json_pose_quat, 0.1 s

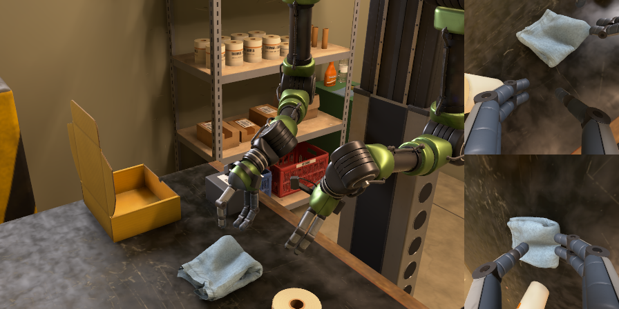R 442 -44 940, 43 9 -90, -90 0 -43, 40, tips 0 -29 146, 12 28 147, -12 28 147. L 396 127 965, 47 -21 -86, -72 -65 -24, 40, tips 0 29 146, 12 -28 147, -12 -28 147. Base. Camera 1047 750 1612, -54 -71 -44, -80 61 0
{"right": {"position": [0.442, -0.044, 0.940], "rotation": [0.188, -0.696, 0.682, -0.124], "gripper": 0.040, "thumb": [0.000, -0.029, 0.146], "index": [0.012, 0.028, 0.147], "middle": [-0.012, 0.028, 0.147]}, "left": {"position": [0.396, 0.127, 0.965], "rotation": [0.010, -0.868, 0.421, -0.265], "gripper": 0.040, "thumb": [0.000, 0.029, 0.146], "index": [0.012, -0.028, 0.147], "middle": [-0.012, -0.028, 0.147]}, "base": [0.000, 0.000, 0.000]}

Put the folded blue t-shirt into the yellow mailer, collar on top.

{"right": {"position": [0.428, -0.046, 0.927], "rotation": [0.201, -0.693, 0.680, -0.130], "index": [0.012, 0.027, 0.147], "middle": [-0.012, 0.027, 0.147]}, "left": {"position": [0.404, 0.090, 0.946], "rotation": [0.021, -0.815, 0.509, -0.278], "index": [0.012, -0.027, 0.147], "middle": [-0.012, -0.027, 0.147]}}
